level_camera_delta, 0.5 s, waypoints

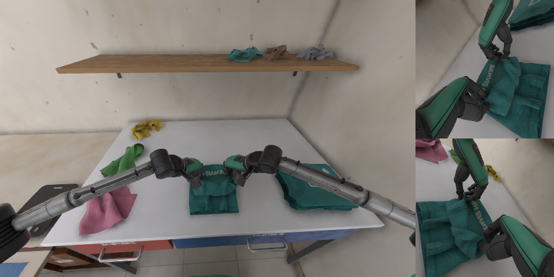R 95 483 332, 0 100 1, -65 -1 76, 0, tips 16 42 122, 19 58 125, 4 56 125, -13 52 122, -28 53 110. L -49 486 321, 0 100 0, -58 0 -82, 0, tips 17 -44 122, 20 -59 125, 4 -58 125, -13 -53 122, -28 -54 109. Base. Head -3 36. Camera 1367, 0 64 77, 100 0 0

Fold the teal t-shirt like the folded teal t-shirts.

R501510486500500500500t503523489i501483493m501493496r500500500l500500500 L501509486500500500500t502477489i500516493m500508496r500499500l500499500 B500500500
